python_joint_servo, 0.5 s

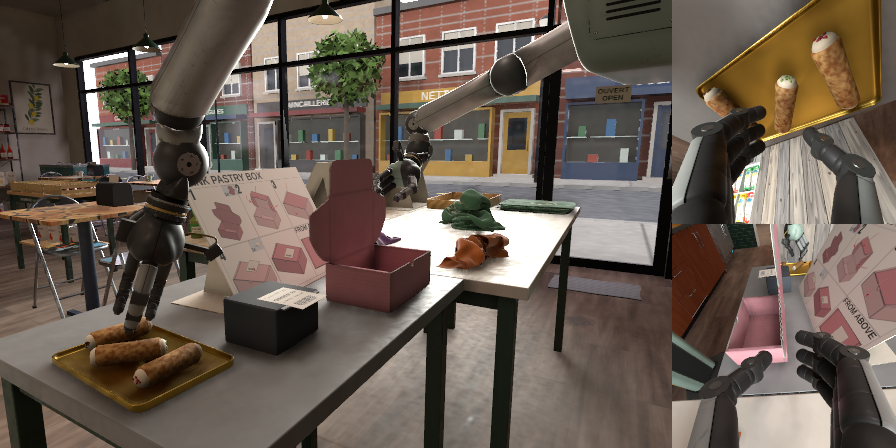R joints 72 17 -100 27 -69 66 89, 611 -103 990, -20 84 -50, 97 22 -1, 27, tips 0 -23 145, 23 22 146, 0 22 146, -23 22 146. L joints 67 59 -98 68 -54 -20 73, 548 577 879, 15 30 -94, -90 43 0, 43, tips 0 31 145, 23 -29 147, 0 -30 147, -23 -29 147. Torso joints 887. Base. Camera -103 805 1115, 70 -70 -17, -71 -71 -1
right.servo_j([1.254, 0.299, -1.754, 0.469, -1.199, 1.152, 1.551])
right.gripper.move(0.027)
right.move_thumb(0.000, -0.023, 0.145)
right.move_index(0.023, 0.022, 0.146)
right.move_middle(0.000, 0.022, 0.146)
right.move_ring(-0.023, 0.022, 0.146)
left.servo_j([1.174, 1.034, -1.712, 1.190, -0.943, -0.345, 1.274])
left.gripper.move(0.043)
left.move_thumb(0.000, 0.031, 0.145)
left.move_index(0.023, -0.029, 0.147)
left.move_middle(0.000, -0.030, 0.147)
left.move_ring(-0.023, -0.029, 0.147)
torso.move(0.887)
base.move(0.000, 0.000, 0.000)

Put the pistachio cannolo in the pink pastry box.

right.servo_j([1.254, 0.299, -1.751, 0.470, -1.201, 1.149, 1.549])
left.servo_j([1.092, 0.952, -1.720, 1.044, -0.847, -0.306, 1.230])
left.move_thumb(0.000, 0.032, 0.146)
